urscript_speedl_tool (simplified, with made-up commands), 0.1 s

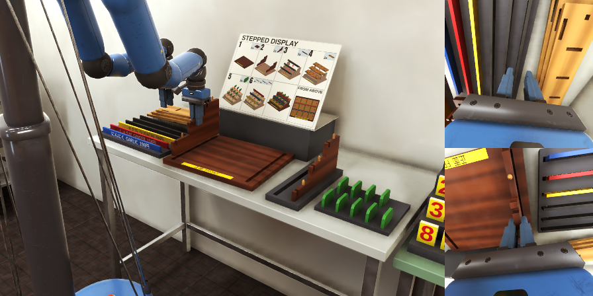R -90 514 1473, 0 100 0, -82 1 57, 12. L -225 516 1693, 0 100 0, 63 0 78, 26. Base. Camera 636, 0 39 92, 100 0 0

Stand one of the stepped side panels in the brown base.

right: speedl(in_tool([0.007, 0.008, 0.030, 0.00, 0.00, 0.00]), a=5)
right: rq_move(254)
left: speedl(in_tool([0.000, 0.000, 0.000, 0.00, 0.00, 0.00]), a=5)
left: rq_move(185)
set_base([0.000, 0.000, 0.00])
